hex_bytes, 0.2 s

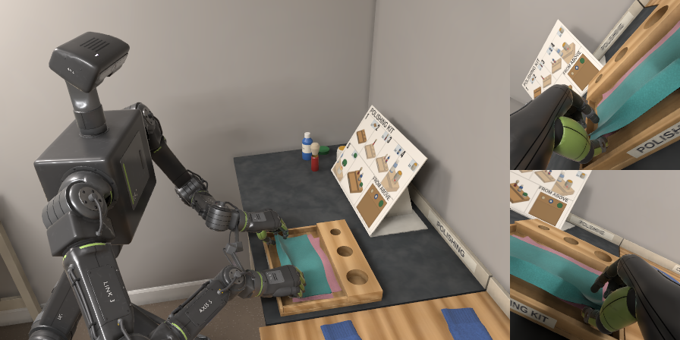R 47 841 803, 32 88 35, 91 -39 15, 13, tips 15 27 124, 16 67 125, 7 44 74, -10 40 66, -21 39 59. L 18 837 999, 34 89 29, -91 39 -15, 13, tips 15 -27 125, 15 -66 126, 7 -44 74, -10 -40 66, -21 -39 59. Base. Camera 880, -3 51 86, 100 7 0

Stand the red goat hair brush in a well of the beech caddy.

8057FF7F4800800800DB68008008008008008008008008008008008008008008007FB7FE7ED800800800DB9800800800800800800800800800800800800800800800800800800
